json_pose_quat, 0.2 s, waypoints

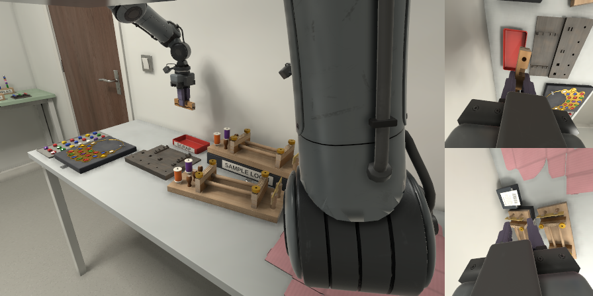R 450 -190 298, 53 0 -85, -85 7 -53, 35. L 610 434 221, 1 0 -100, -99 13 -1, 17. Base. Camera -168 -340 503, 73 53 -42, 59 -81 1
{"right": {"position": [0.450, -0.190, 0.298], "rotation": [0.201, -0.656, 0.703, -0.189], "gripper": 0.035}, "left": {"position": [0.610, 0.434, 0.221], "rotation": [0.001, -0.661, 0.751, -0.004], "gripper": 0.017}, "base": [0.000, 0.000, 0.000]}

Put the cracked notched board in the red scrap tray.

{"right": {"position": [0.449, -0.190, 0.298], "rotation": [0.201, -0.656, 0.703, -0.188]}, "left": {"position": [0.624, 0.431, 0.224], "rotation": [0.003, -0.680, 0.733, 0.000], "gripper": 0.000}}
